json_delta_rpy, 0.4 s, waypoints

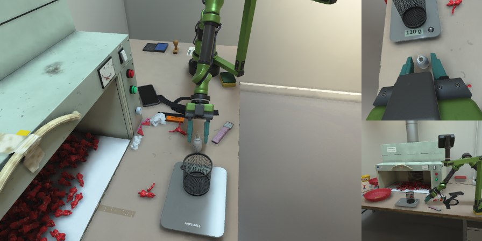R 369 434 46, 47 56 -68, 77 -64 0, 45. Camera 714 863 615, -41 -63 -66, -83 55 -1

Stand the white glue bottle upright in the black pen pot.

{"arm": {"position": {"x": 5.5, "y": 7.9, "z": 36.1}, "rotation": {"roll": -8.8, "pitch": 7.2, "yaw": -1.0}, "grip": 0.44}}
